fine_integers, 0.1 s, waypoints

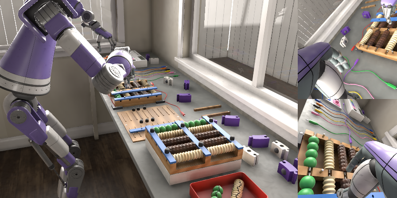R 396 34 82, 6 3 -100, 45 89 5, 26, tips 15 18 124, 15 75 125, 6 44 74, -10 41 65. L 350 358 196, 0 0 -100, -86 51 0, 61, tips 15 -9 124, 21 -85 125, 4 -85 125, -12 -85 122. Base. Camera 41 -1385 611, 29 87 -39, 95 -32 -1
39640,3393,8168,7222,30074,601,2600,1519,1837,12402,1491,7516,12514,641,4359,7417,-997,4061,6546,34984,35838,19600,-15589,27233,-24,6052,1526,-917,12410,2059,-8465,12519,407,-8473,12546,-1227,-8499,12158,0,0,0

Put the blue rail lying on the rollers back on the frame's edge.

40315,317,7900,599,31334,95,2524,1440,1816,12402,1489,7417,12511,654,4382,7407,-1012,4008,6397,34976,35834,19665,-15548,27288,34,6086,1534,-866,12414,2064,-8502,12542,396,-8536,12488,-1235,-8435,12214,-4,64,0
